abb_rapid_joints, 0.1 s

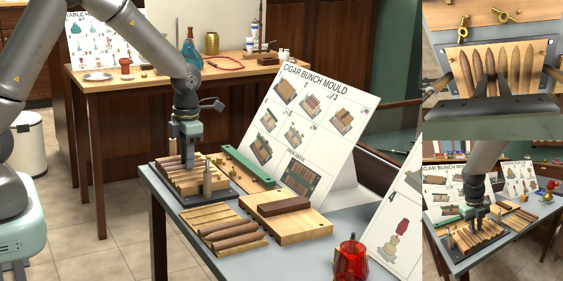R joints -5 26 -2 111 1 43 1, 515 22 52, 0 0 -100, 1 -100 0, 22. Torso joints 435. Camera 42 -1221 612, 37 86 -35, 92 -40 0
MoveAbsJ [-4.7,25.9,-2.4,110.7,1.3,43.4,1.3], vmax, fine, tool0;
g_MoveTo 22.3;
Set_torso [434.9];

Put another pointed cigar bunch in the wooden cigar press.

MoveAbsJ [-4.6,23.6,-2.5,109.6,1.2,46.8,1.2], vmax, fine, tool0;
